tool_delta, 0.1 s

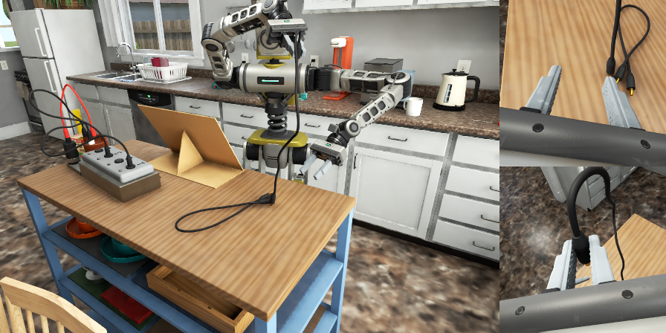R 131 86 959, 26 54 -80, -95 0 -30, 17. L 180 452 940, -68 50 -53, -61 0 79, 50. Base. Camera 1471, -1 41 91, 100 3 0

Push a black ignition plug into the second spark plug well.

R493498503500500500483 B500500500
